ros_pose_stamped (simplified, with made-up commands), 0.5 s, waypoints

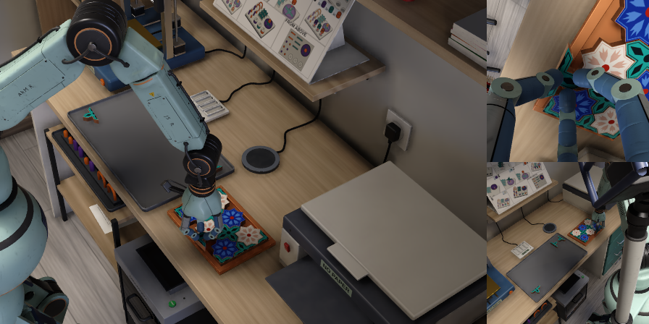R 364 -276 59, -1 3 -100, 100 3 -1, 13, tips 0 -14 147, 12 7 147, -13 7 147. Base. Camera -239 -1265 1372, 43 59 -68, 82 -57 3
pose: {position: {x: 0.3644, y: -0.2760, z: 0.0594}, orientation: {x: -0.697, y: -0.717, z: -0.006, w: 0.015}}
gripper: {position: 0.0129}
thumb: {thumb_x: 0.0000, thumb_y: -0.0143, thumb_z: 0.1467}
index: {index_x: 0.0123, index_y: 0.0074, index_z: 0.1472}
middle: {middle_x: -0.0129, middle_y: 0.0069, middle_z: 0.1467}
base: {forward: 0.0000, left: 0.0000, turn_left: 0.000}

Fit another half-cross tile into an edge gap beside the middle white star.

pose: {position: {x: 0.3652, y: -0.2852, z: 0.0550}, orientation: {x: -0.731, y: -0.682, z: -0.005, w: 0.011}}
gripper: {position: 0.0000}
thumb: {thumb_x: 0.0000, thumb_y: -0.0083, thumb_z: 0.1442}
index: {index_x: 0.0047, index_y: 0.0024, index_z: 0.1435}
middle: {middle_x: -0.0054, middle_y: 0.0028, middle_z: 0.1425}
base: {forward: -0.0001, left: 0.0001, turn_left: 0.000}
